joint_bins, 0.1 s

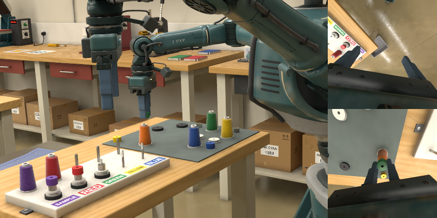R joints 103 81 -108 95 -89 85 -148, 412 -482 101, 0 -1 -100, 32 95 -1, 24. L joints 128 31 -111 95 -58 88 -123, 448 130 280, 0 0 -100, 0 100 0, 110. Torso joints 413. Base. Camera 339 1143 479, 1 -98 -22, -100 0 -5

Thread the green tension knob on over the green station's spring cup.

127 119 128 132 130 126 129 0 128 128 128 128 128 128 128 255 128 128 128 128
